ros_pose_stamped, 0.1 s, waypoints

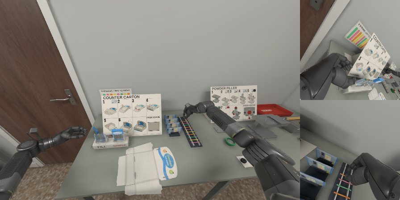R 628 -397 900, 8 20 -98, 99 -15 5, 2, tips 15 35 125, 16 59 126, 7 44 74, -10 40 66, -21 39 59. L 566 316 931, -7 -98 -18, -99 5 14, 30, tips 15 -24 125, 21 -69 126, 4 -69 125, -12 -70 122, -27 -72 109. Base. Camera 91 -16 1439, 83 -15 -54, -18 -98 0
right_pose: {position: {x: 0.6278, y: -0.3967, z: 0.8997}, orientation: {x: -0.751, y: -0.652, z: -0.096, w: 0.049}}
right_gripper: {position: 0.0016}
right_thumb: {thumb_x: 0.0148, thumb_y: 0.0346, thumb_z: 0.1248}
right_index: {index_x: 0.0157, index_y: 0.0586, index_z: 0.1258}
right_middle: {middle_x: 0.0067, middle_y: 0.0437, middle_z: 0.0740}
right_ring: {ring_x: -0.0098, ring_y: 0.0401, ring_z: 0.0657}
right_little: {little_x: -0.0210, little_y: 0.0391, little_z: 0.0594}
left_pose: {position: {x: 0.5662, y: 0.3162, z: 0.9312}, orientation: {x: 0.562, y: -0.524, z: 0.401, w: 0.499}}
left_gripper: {position: 0.0299}
left_thumb: {thumb_x: 0.0151, thumb_y: -0.0245, thumb_z: 0.1245}
left_index: {index_x: 0.0209, index_y: -0.0694, index_z: 0.1255}
left_middle: {middle_x: 0.0041, middle_y: -0.0693, middle_z: 0.1254}
left_ring: {ring_x: -0.0124, ring_y: -0.0702, ring_z: 0.1216}
left_little: {little_x: -0.0275, little_y: -0.0720, little_z: 0.1094}
base: {forward: 0.0000, left: 0.0000, turn_left: 0.000}

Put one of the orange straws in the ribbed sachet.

right_pose: {position: {x: 0.6326, y: -0.4117, z: 0.8806}, orientation: {x: -0.748, y: -0.656, z: -0.098, w: 0.041}}
right_gripper: {position: 0.0018}
right_thumb: {thumb_x: 0.0149, thumb_y: 0.0350, thumb_z: 0.1248}
right_index: {index_x: 0.0165, index_y: 0.0585, index_z: 0.1259}
right_middle: {middle_x: 0.0066, middle_y: 0.0438, middle_z: 0.0741}
right_ring: {ring_x: -0.0098, ring_y: 0.0404, ring_z: 0.0652}
right_little: {little_x: -0.0214, little_y: 0.0394, little_z: 0.0578}
left_pose: {position: {x: 0.5661, y: 0.3167, z: 0.9311}, orientation: {x: 0.562, y: -0.524, z: 0.401, w: 0.499}}
left_gripper: {position: 0.0294}
left_thumb: {thumb_x: 0.0153, thumb_y: -0.0246, thumb_z: 0.1245}
left_index: {index_x: 0.0209, index_y: -0.0688, index_z: 0.1257}
left_middle: {middle_x: 0.0041, middle_y: -0.0692, middle_z: 0.1254}
left_ring: {ring_x: -0.0124, ring_y: -0.0697, ring_z: 0.1216}
left_little: {little_x: -0.0274, little_y: -0.0714, little_z: 0.1094}
base: {forward: 0.0000, left: 0.0002, turn_left: 0.000}
